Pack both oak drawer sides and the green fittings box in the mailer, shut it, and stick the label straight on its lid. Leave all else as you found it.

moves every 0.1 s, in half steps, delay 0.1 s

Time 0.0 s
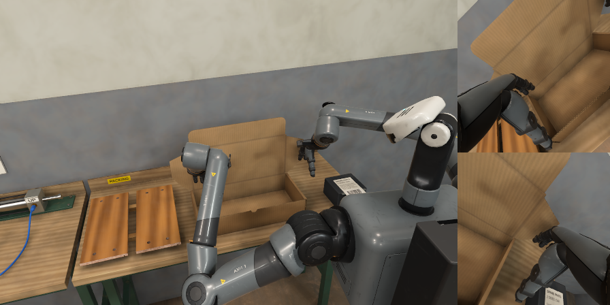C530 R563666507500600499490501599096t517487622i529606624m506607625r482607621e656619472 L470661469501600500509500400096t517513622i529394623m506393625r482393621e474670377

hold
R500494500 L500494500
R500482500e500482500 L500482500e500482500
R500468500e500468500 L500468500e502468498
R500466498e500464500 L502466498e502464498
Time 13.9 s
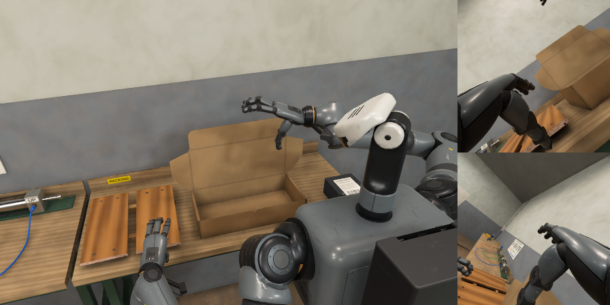C530 R515607468421561506439421504096t517463606i532630606m506631608r479631604e652626461 L438682432495557582503582443096t517513622i529394623m506393625r482393621e493675311

hold
R504504502500500498500t500505503i499495504m500495504r501494505 L500500500t500496501i500504501m500505500r500505500
R507510507499500494500 Lt500490502i499510501m500511500r501511500
R515522513497500488500t500505503i499495504m500495504r501494505 L498502502502498500500t500490501i499511501m500512500r501512500
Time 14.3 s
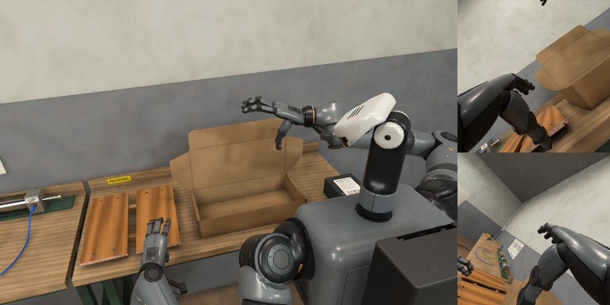C530 R515608468422562506438421503096t517464607i532629607m506630609r480630605e653625460 L438683432495557582503582443096t517512622i529395624m506394625r482394621e493675311

R526534521498502478500t500504505i500496503m500495504r500496503e529432475 L496506502504496500500t500488500i499512500m500512500r501512500
R534544527497504472500i500497503 L496506502504496500500t500489500i499512500m500512500r501512500
R539550532495504467500t500505503m500498501 L496506502504498500500t500488500i499511500m500512500r501512500
R539552534495504465500t500499500i500500501m500500501 L494508503504498500500t500486500i499511500m500512500r501512500
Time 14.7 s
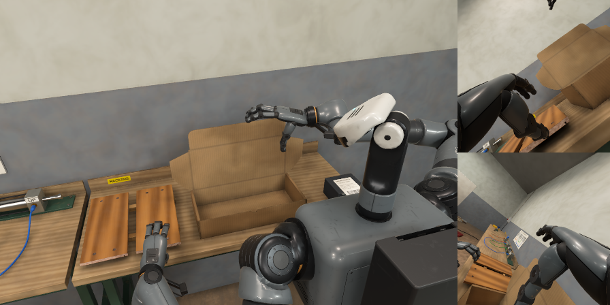C530 R520615472432573505427432506096t517470613i531623612m506623614r480623611e658613456 L437683433493555583504583445070t517497623i527411625m506410625r484410621e495677312

R539554534495502465500t500502501i500498500m500499500 L494508503504496500500t500488500i499512500m500512500r501512500
R541554534497502468500t500509505i500494503m500497502 L494508503504496500500t500489500i499511500m500511500r501511500
R545554536497502472500t500499500i500499500m500500501 L494508503504496500500t500492500i500505500m500505500r500505500
R548554539498502478500m500501500 L496506502506496501500t500498500i500503500m500504500r500503500
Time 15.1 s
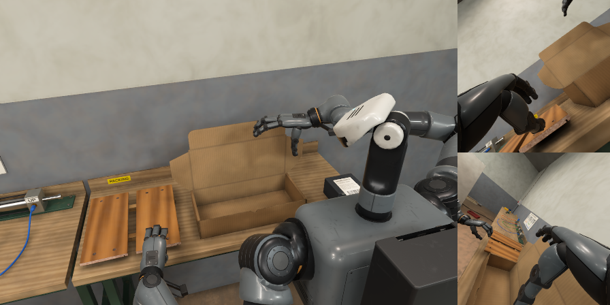C530 R530628480452588504413452509096t517474615i531620614m506622615r480623611e660609453 L435685433491553584505585447041t517482624i526426625m506425625r485426621e497680315

R556554544499502486500i500503499 L496508502t500498500
R562554548499500492500 L494508503504496500500t500496499i500505499m500503499
R565554551e526514478 L494506503504496500500t500499500i500501500m500501500
R565554551 L496506504504496500500
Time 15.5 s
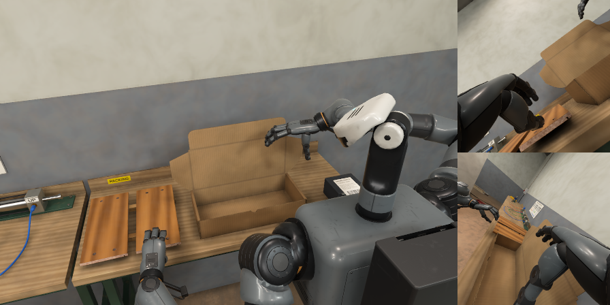C530 R542640489463593503408462510096t517471614i531622613m506622615r480623611e664612451 L434687434488550586506587451032t517478623i526429625m506429624r485428621e499683318

R567554553 L494508501504496500500t500501500m500499500
R563552550 L494508501506496501500
R560550546 L494508503
R550542539 L494508503504496500500
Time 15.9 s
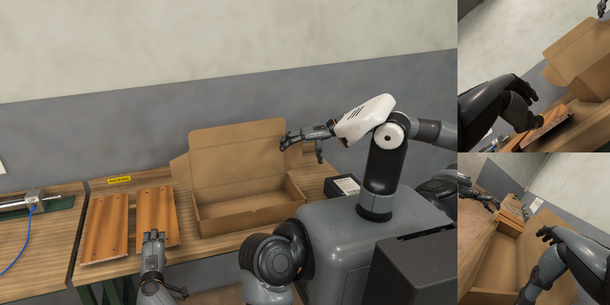C530 R556652500462593503408462510096t517471614i531622613m506623615r480623611e669617447 L433688434485547587507589454032t517478623i526429625m506429624r485428621e502686321

R536528528 L494508501504496500500
R521516516 L496508502506496501500
L494508501506496501500e503504508
L494508503504496500500e496498502
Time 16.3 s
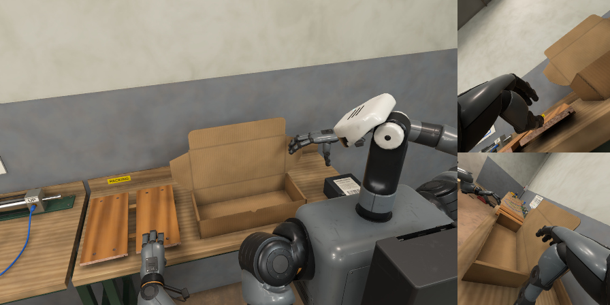C530 R565658506462593503408462510096t517471614i531622613m506623615r480623611e670620445 L432690435483544588508590457032t517478623i526429625m506429624r485428621e504688324

L494508503504496500500e498500504
L494506501504498500500e501506508
L494506501504498500500e505508511
L496508504504496500500e507510515
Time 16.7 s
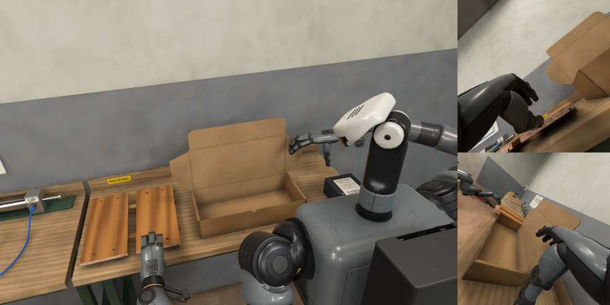C530 R565659507463593503408463510096t517471614i531622613m506623615r480623611e670620445 L430692436481541589509591460032t517478623i526429625m506429624r485428621e504689325

R500500500 L496510504504496500500e508510517
L493514507504496500500e506512519
L493518511
L495520512
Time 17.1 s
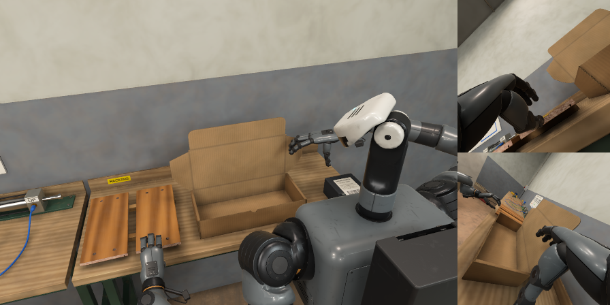C530 R565659507463593503408463510096t517471614i531622613m506623615r480623611e670620445 L429694437478538590510593464032t517478623i526429625m506429624r485428621e505691328

L497516510502500500500
L497514508
L500506504
hold
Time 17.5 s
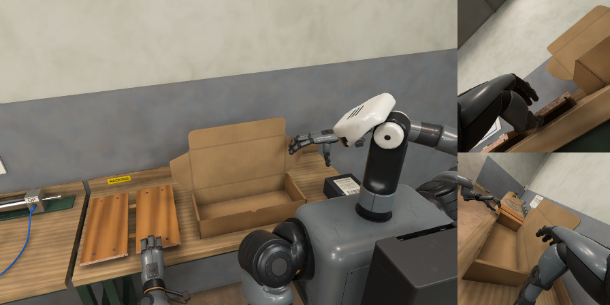C530 R565659507463593503408463510096t517471614i531622613m506623615r480623611e670620445 L428698439478537590510593465032t517478623i526429625m506429624r485428621e505693332

hold
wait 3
L500502500
hold
L497502508
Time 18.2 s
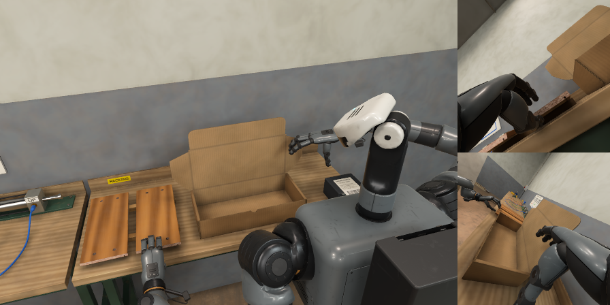C530 R565659507463593503408463510096t517471614i531622613m506623615r480623611e670620445 L428698439478537590510593464032t517478623i526429625m506429624r485428621e506693332

L496502516
L496502522
L494500524
L494500524
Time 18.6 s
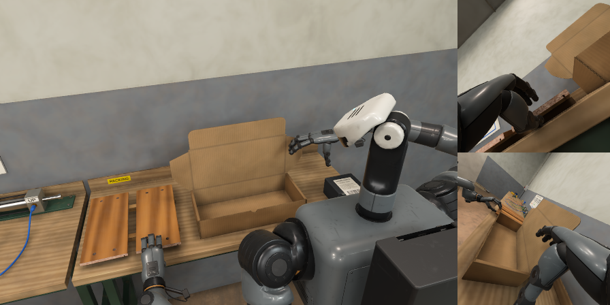C530 R565659507463593503408463510096t517471614i531622613m506623615r480623611e670620445 L428698441478537590510593464032t517478623i526429625m506429624r485428621e504694334

L494502524
L496502522
L496500518
L497500510
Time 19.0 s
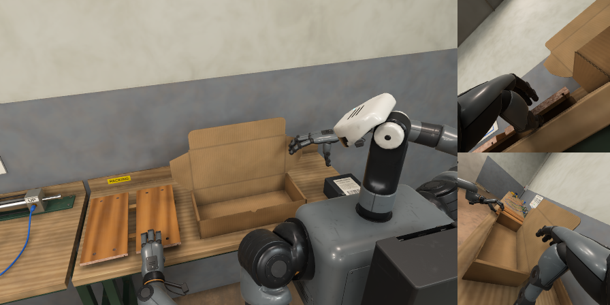C530 R565659507463593503408463510096t517471614i531622613m506623615r480623611e670620445 L426699447478537590510593464032t517477623i526429625m506429624r485428621e501695337

hold
Lt499500501
hold
Lt499501501i500503500m500501501r500503500
L500500500i499506500m500504501r500505500
Lt500500499m500505500r500505500
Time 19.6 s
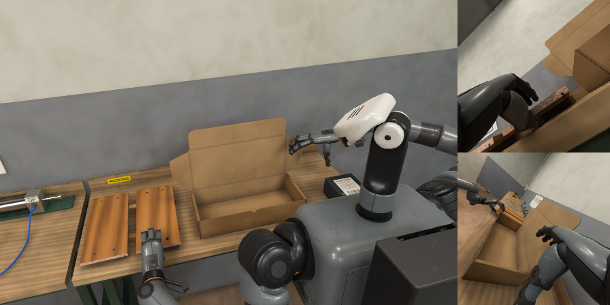C530 R565659507463593503408463510096t517471614i531622613m506623615r480623611e670620445 L426699448478537590510593464032t517478624i526430625m506429624r485429621e501695338

Li499506500m500506500r500505500
Li499506500m500506500r500505500
Li499506500m500505500r500505500
Li499506500m500506500r500505500
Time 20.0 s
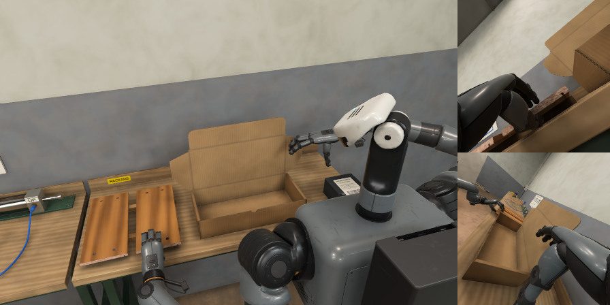C530 R565659507463593503408463510096t517471614i531622613m506623615r480623611e670620445 L426699448478537590510593464024t517477623i525438625m506436625r486436621e501695338

Li499506500m500506500r500505500
Li499507500m500506500r500505500
Lm500506499r500506500
Li500504499m500506499r501506500
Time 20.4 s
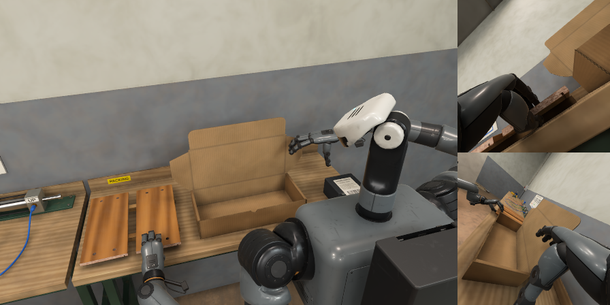C530 R565659507463593503408463510096t517471614i531622613m506623615r480623611e670620445 L426699448478537590510593464017t517477623i524445625m506443625r486442621e501695338

Lt501487498i499507497m500503498r501508500
Lt502474493i499514493m500504497
Lt504465487i498519490m500507495
Lt504468488r501508496
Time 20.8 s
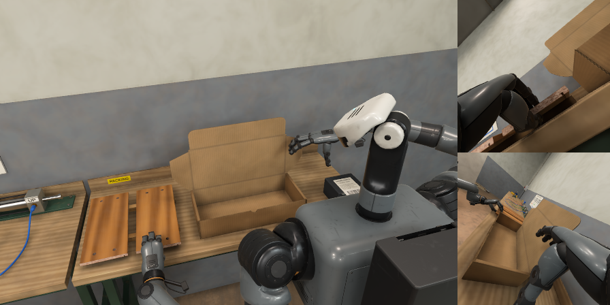C530 R565659507463593503408463510096t517471614i531622613m506623615r480623611e670620445 L426699448478537590509593465010t517474623i524448625m506447623r487449622e501695338

L500500500498500500500t504468488i498521490m500509496r501509495e511504509
Le524512524
Le529514533
Le529512533
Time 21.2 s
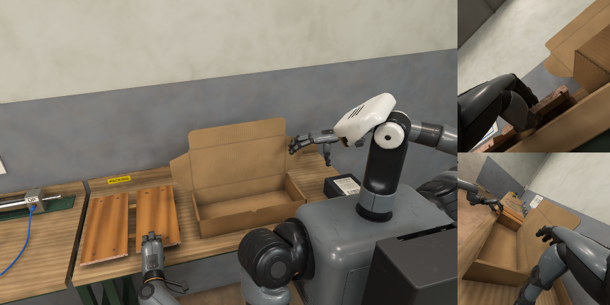C530 R565659506463593503408463510096t517471614i531622613m506623615r480623611e670620445 L426698448477535591508594466009t517473623i524448625m506447623r487449622e504697342

L498494502
L498482502
L498464504492500497500e477488468
R500500500 L495446508490500497500e466484459
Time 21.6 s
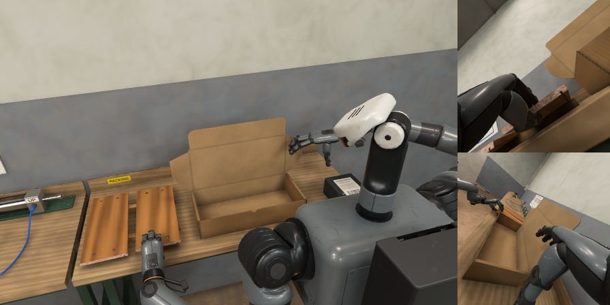C530 R565659507463593503408463510096t517471614i531622613m506623615r480623611e670620445 L426696449477535591508594466008t517473623i524448625m506448623r487449621e508699347

L495432508490500497500e456482456
L495422508490498497500m500506497r500506497e446476451
L495414508490498497500e431464443
L495406508490500497500e413450439
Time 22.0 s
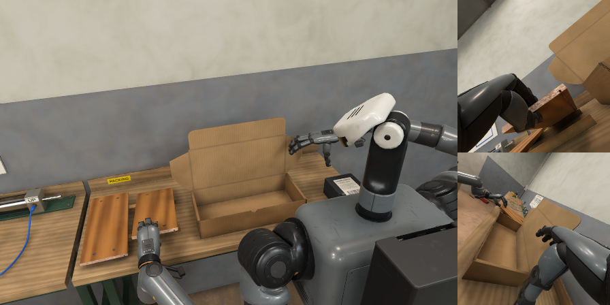C530 R565659507463593502408463510096t517471614i531622613m506623615r480623611e670620445 L425683450478541589510591460007t516473623i524450624m506450623r487450621e499695338

L497402508488500497500t505467487i499518491e414448456
L497396510488500497500e442474498
L495392510486500497500
L493394509484498496500
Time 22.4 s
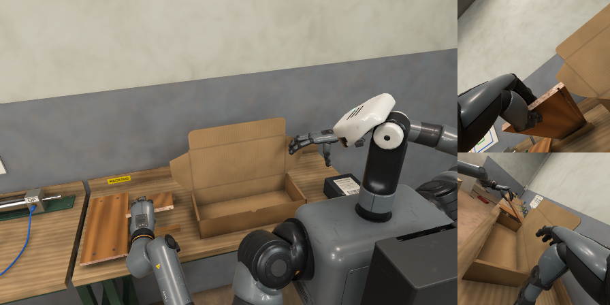C530 R565658506463593503408463510096t517471614i531622613m506623615r480623611e670620445 L424662452479549585511587453006t516472623i524450624m506449623r487450621e483686331

L493396505482500496500
L498392502482506494500
L502390500480512494500
L508388503478516496500
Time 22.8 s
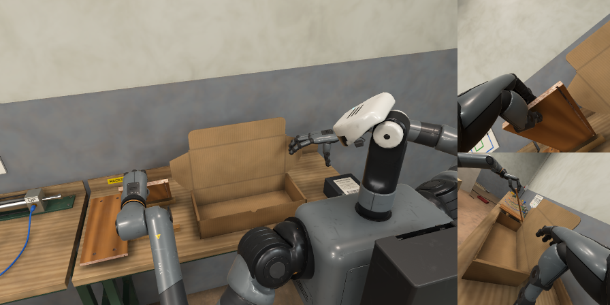C530 R565659507463593503408463510096t517471614i531622613m506623615r480623611e670620445 L423640454483561578512580441006t517472623i524449625m506449623r487450621e468682340

L512394503480520498500
L512402503482522500500
L516416504486524501500
L520434502488528501500
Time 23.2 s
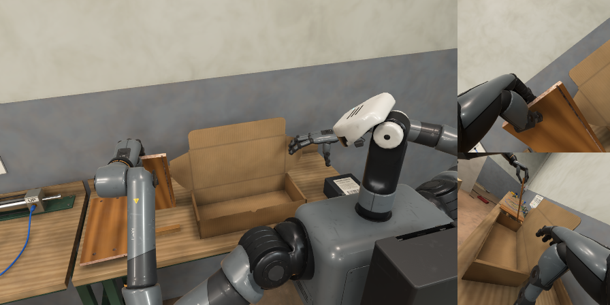C530 R565659507463593503408463510096t517471614i531622613m506623615r480623611e670620445 L424621455494572569506569428007t517472623i524449625m506449623r487450621e449662346

L524446500490532501500
L526452502494534503500
L528456505494534503500
L528458505494534501500
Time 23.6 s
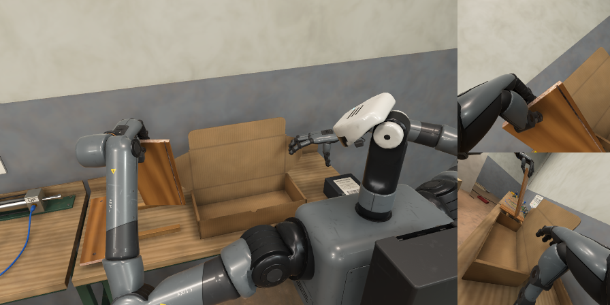C530 R565659507463593503408463510096t517471614i531622613m506623615r480623611e670620445 L430607456510579560485561422007t517472623i524449625m506449623r487450621e441649353

L530458503494536501500
L532458505492536501500
L535466511494534501500
L541474516496534502500
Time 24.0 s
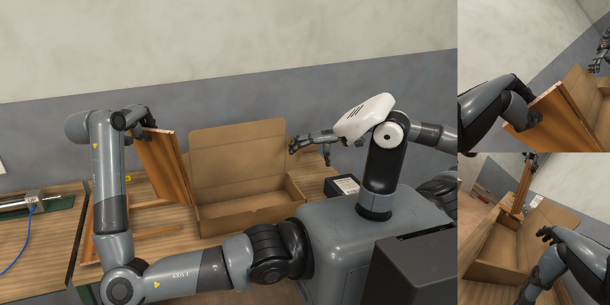C530 R565659507463593503408463510096t517471614i531622613m506623615r480623611e670620445 L437598457524583550464556425007t517472623i524449625m506449623r487450621e437637361

L546484525498534502500
L551490531500536500500
L555496533500536500500
L555496533500534500500
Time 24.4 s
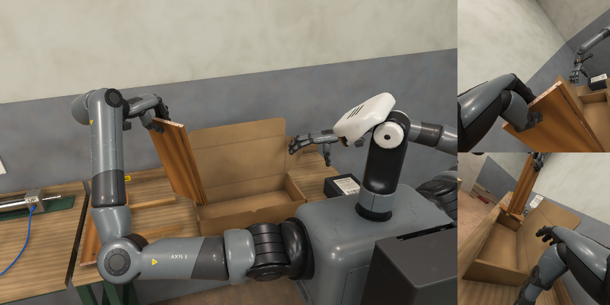C530 R565659507463593503408463510096t517471614i531622613m506623615r480623611e670620445 L447595462535585540444553436007t517472623i524449625m506449623r487450621e437627369

L557496536502534498500
L557496536502536498500t503468488i498521490
L561496536500534500500
L565496536502532500500
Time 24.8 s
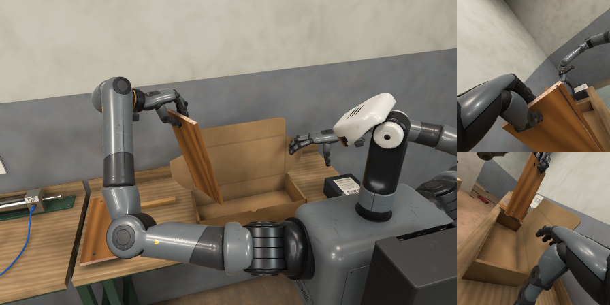C530 R565659507463593503408463510096t517471614i531622613m506623615r480623611e670620445 L458595469544585530431553451007t517472623i524449625m506449623r487450621e438625384

L573498537502526500500
L581498538502522498500
L589498537502516498500
L595500537502512498500t503468487m500505498e523498548
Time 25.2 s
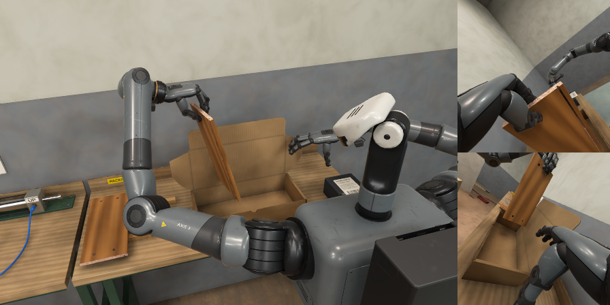C530 R565659507463593503408463510096t517471614i531622613m506623615r480623611e670620445 L474595477549585520421552467007t517472623i524449625m506449623r487450621e443625400

L599500538500512498500e526498547
L597498537500512498500e529498551
L589500535502510498500e532500547
L579500532502508498500e530498543
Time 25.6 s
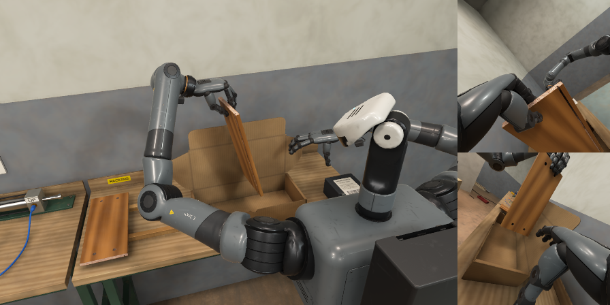C530 R565659507463593503408463510096t517471614i531622613m506623615r480623611e670620445 L497596487551585513418553477007t517472623i524449625m506449624r487450621e449625411

L558498522502506498500
L535498513
L518496506500502498500
hold
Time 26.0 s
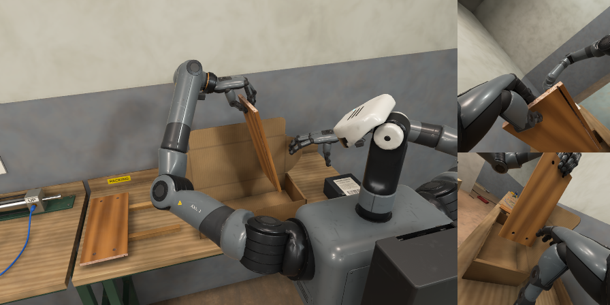C530 R565659507463593503408463510096t517471614i531622613m506623615r480623611e670620445 L510597492552585511417553481007t517472623i524449625m506449624r487450621e454625418

hold
hold
hold
hold
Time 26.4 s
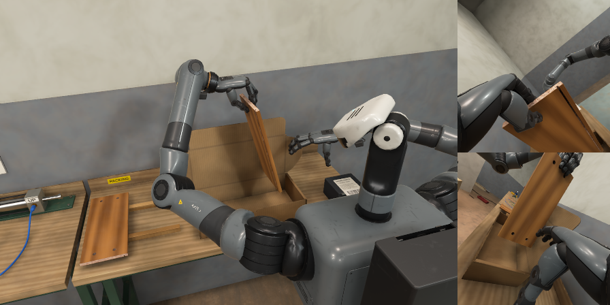C530 R565659507463593503408463510096t517471614i531622613m506623615r480623611e670620445 L511596492552585511417553482007t516472623i524449625m506449624r487450621e455625419

hold
L500496496
hold
hold
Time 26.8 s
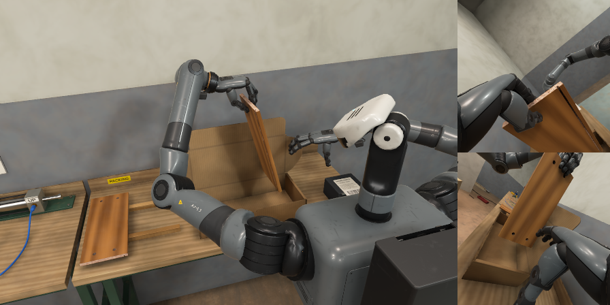C530 R565659507463593503408463510096t517471614i531622613m506623615r480623611e670620445 L511596492552585511417553482007t516472623i524449625m506449624r487450621e454625419

hold
R496498498500498500500 L510508505500502500500
R492496497500496502500 L523520514500504500500
R486494499500492502500 L542538524498508498500
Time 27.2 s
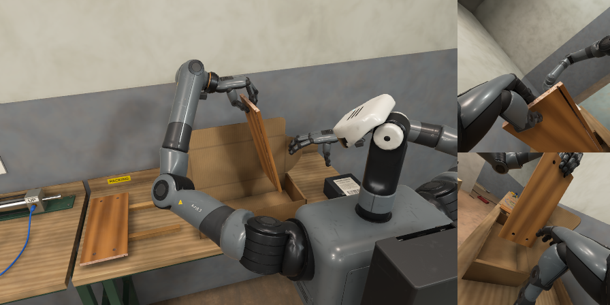C530 R564659506463593502408463509096t517471614i531622613m506623615r480623611e670621446 L512597492552585510417553482007t516472623i524449625m506449624r487450621e455625419

R482494496500488502500e484504519 L551552531496510498500
R478490496502486504500 L545566529496510498500
R478490496500486504500 L530570519498508498500
R475490494500486504500 L509570507
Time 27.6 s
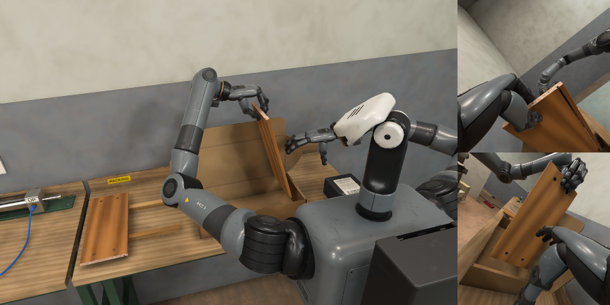C530 R561657506461592500408461503096t517471614i531622613m506623615r480623611e667622449 L521606498553585506416553486007t516472623i524449625m506449624r487450621e460629424

R473488493500486504500 L494566499
R475490494500486504500 L484552494
R475490494500484504500 L482540494500500498500e488522483
R476490496502484504500 L480526494500500496500e487514485
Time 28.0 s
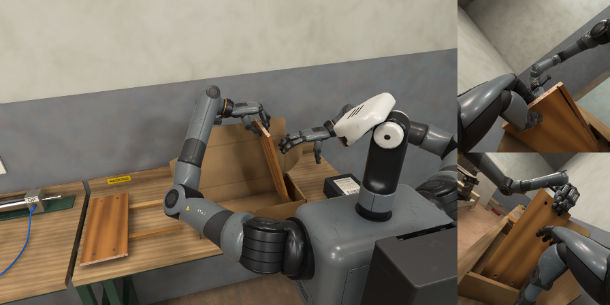C530 R556655505458591495409458493096t517471614i531622613m506623615r480623611e663625453 L523622499553584504416553488007t516472623i524449625m506449624r487450621e459638422

R476490496502486504500 L477524492501500494500e488516483
R474496496500488502500 L461528488503500492500
R471504493500490502500 L445538487503500488500
R468518495500492502500 L433550485504498484500
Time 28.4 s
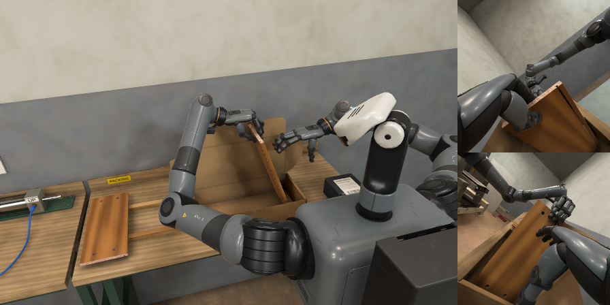C530 R549653503457590490412455482096t517471614i531622613m506623615r480623611e657627458 L516628497557582505419557488006t516471623i524449625m506449624r487450621e456642418

R466528495 L427554483504498482500
R463536492 L425554483504498482500
R461540488e481512510 L427556481504496482500
R463544488e479512510 L431562481504496482500e490534461
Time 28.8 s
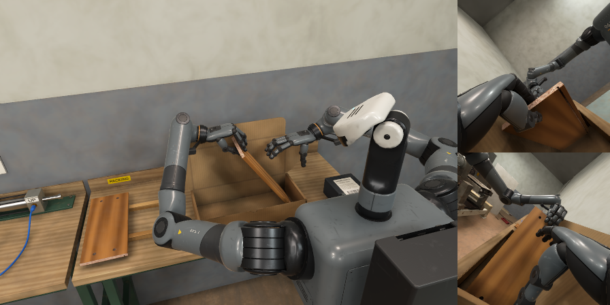C530 R542659502456589488413455478096t517471614i531622613m506623615r480623611e652631460 L501639494567574509427567489006t516472623i524449625m506449624r487450621e453651409

R465542493e481516508 L435566484504498482500
R469540493e477518510 L439570484506498482500
R473538493e479518508 L445576487506496482500
R478538494e485516505 L449580487504496482500t505468487i498519490r500504498
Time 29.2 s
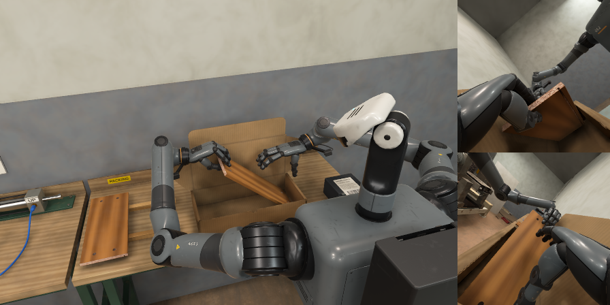C530 R535667500456589488413455478096t517471614i531622613m506623615r480623611e647634462 L488650491575565513436576489006t516472623i524449625m506449624r487451620e452658401

R486538495 L453580487504498484500
R492542497 L461578488506498484500
R496544500 L469574491505498486500
R500544500 L476556494503500490500
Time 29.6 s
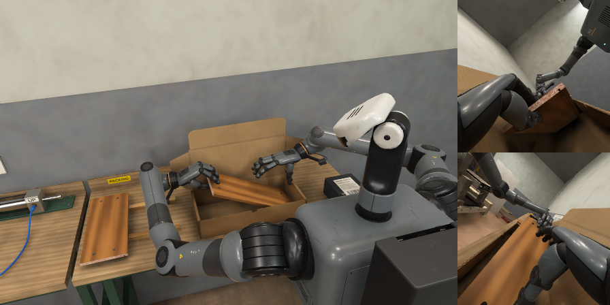C530 R530677499456589489413455479096t517471614i531622613m506623615r480623611e645638463 L477669488583552519448585491006t516472623i524450624m506449623r487451620e455665399

R502546500 L486536497501500494500
R502542500 L494516499500500498500
R502538498e494514499
R500532500e494510499
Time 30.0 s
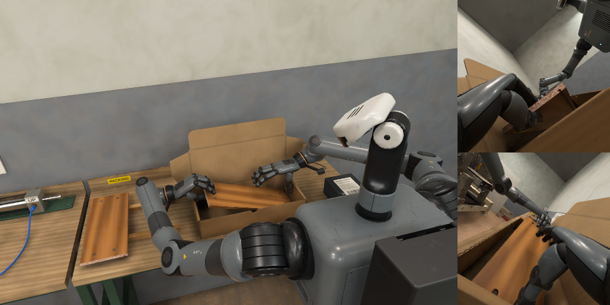C530 R530687499456589488413455479096t517471614i531622613m506623615r480623611e643644462 L473678487586546520454589493007t516473623i524450624m506449623r487451620e457667401

R500526500e494512499 L500500498500500504500
R500522500e496512498
R502520498e498510498 Lm500504498r500502499
R502512498e498506500 L502498500
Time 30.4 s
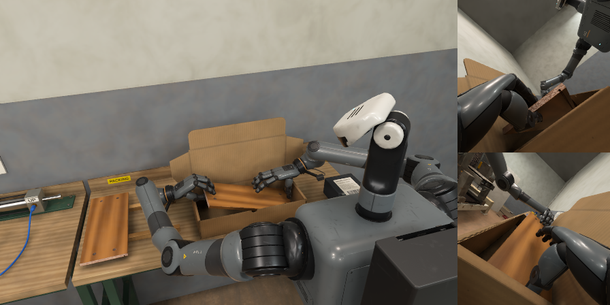C530 R530693499456589488413455479096t517471614i531622613m506623615r480623611e642646462 L473678487586547520454588493007t516473623i524450624m506449623r487451620e457667401

R500508500e498504500
R500508500e498504500 L500500500500500504500
Rt500501501e498504500
L500500502
